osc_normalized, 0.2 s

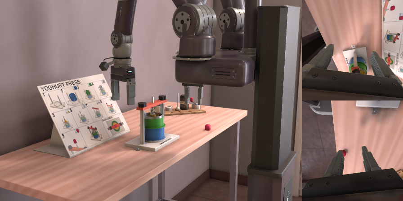R 284 -311 145, 1 -1 -100, 98 21 1, 47. L 382 102 217, 0 -1 -100, 91 -41 0, 94. Base. Camera -441 1308 506, 49 -85 -20, -86 -50 0

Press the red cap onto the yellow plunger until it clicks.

[-0.096, -0.165, -0.149, -0.002, 0.007, 0.225, 0.00, 0.016, 0.115, -0.018, 0.013, -0.003, 0.157, -1.00, 0.000, 0.000, 0.000]
